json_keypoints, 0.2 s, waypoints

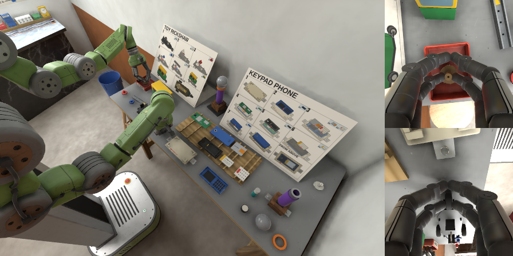R 439 -31 26, 0 31 -95, -100 1 0, 0, tips 18 -7 146, 18 6 146, -18 11 146, -18 -13 146. L 552 324 45, 0 -42 -91, -100 1 0, 0, tips 18 8 146, 18 -5 146, -18 -12 147, -18 12 146. Base. Camera 255 -529 721, 35 47 -81, 79 -61 -1
{"right": {"points": [438.7, -68.7, 139.6, 449.2, -31.4, 25.6, 429.2, -31.2, 25.5], "thumb": [18.4, -7.4, 146.1], "index": [18.4, 5.6, 145.9], "middle": [-18.4, 11.3, 146.4], "ring": [-18.4, -12.7, 146.5]}, "left": {"points": [551.9, 374.5, 153.9, 541.8, 323.6, 45.3, 561.8, 323.5, 45.3], "thumb": [18.5, 8.3, 146.2], "index": [18.4, -4.6, 146.4], "middle": [-18.4, -12.3, 146.7], "ring": [-18.4, 11.8, 146.4]}, "base": [0.0, 0.0, 0.000]}

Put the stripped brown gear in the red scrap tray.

{"right": {"points": [438.6, -68.1, 138.1, 449.1, -31.0, 24.0, 429.1, -30.9, 24.0], "thumb": [18.4, -5.2, 145.1], "index": [18.4, 2.7, 144.1], "middle": [-18.4, 5.2, 144.4], "ring": [-18.4, -7.2, 144.6]}, "left": {"points": [552.1, 374.3, 145.0, 542.2, 323.6, 36.2, 562.2, 323.4, 36.3], "thumb": [18.5, 6.0, 145.2], "index": [18.4, -0.6, 144.5], "middle": [-18.4, -7.0, 145.1], "ring": [-18.4, 5.9, 144.3]}, "base": [-0.1, -0.1, 0.000]}
